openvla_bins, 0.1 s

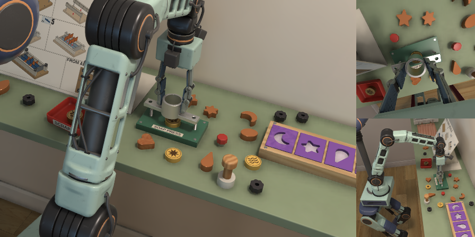R -13 -47 1294, -10 78 62, 91 33 -26, 53. Camera 1794, 9 -78 -62

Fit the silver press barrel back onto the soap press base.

129 128 128 128 126 127 81
